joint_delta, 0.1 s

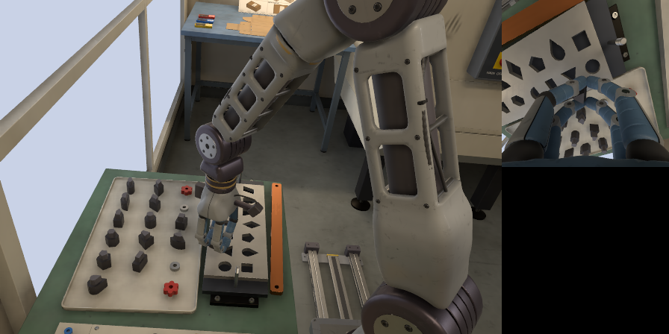R joints 44 19 130 0 31 -110, 582 -278 901, 0 1 -100, 42 91 1, 0, tips 19 -4 145, 18 8 146, -18 6 145, -18 -7 146. Torso joints 385. Base. Camera 576 342 1518, -7 -83 -56, -100 1 10

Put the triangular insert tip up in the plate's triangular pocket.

R529501512496488522500t500510494i500483492m500485493r500516492
